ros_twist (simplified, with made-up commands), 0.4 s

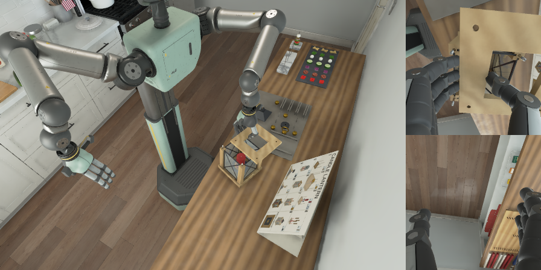R 202 -594 423, 1 0 -100, 91 41 1, 126, tips 0 -75 145, 23 74 147, 0 74 147, -23 74 147. L 485 14 254, 0 1 -100, 98 -19 0, 36, tips 0 27 144, 23 -26 147, 0 -26 146, -23 -26 146. Base. Camera 810 -639 1188, -41 44 -80, 78 62 -6

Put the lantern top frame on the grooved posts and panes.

right_twist: {linear: {x: 0.000, y: 0.001, z: 0.001}, angular: {x: 0.00, y: 0.00, z: 0.00}}
right_gripper: {position: 0.126}
right_thumb: {thumb_x: 0.000, thumb_y: 0.000, thumb_z: 0.000}
right_index: {index_x: 0.000, index_y: 0.000, index_z: 0.000}
right_middle: {middle_x: 0.000, middle_y: 0.000, middle_z: 0.000}
right_ring: {ring_x: 0.000, ring_y: 0.000, ring_z: 0.000}
left_twist: {linear: {x: 0.005, y: -0.006, z: -0.001}, angular: {x: 0.00, y: 0.00, z: -0.02}}
left_gripper: {position: 0.021}
left_thumb: {thumb_x: 0.000, thumb_y: 0.000, thumb_z: 0.000}
left_index: {index_x: 0.000, index_y: 0.000, index_z: 0.000}
left_middle: {middle_x: 0.000, middle_y: 0.000, middle_z: 0.000}
left_ring: {ring_x: 0.000, ring_y: 0.000, ring_z: 0.000}
cmd_vel: {linear: {x: 0.000, y: 0.000}, angular: {z: 0.000}}
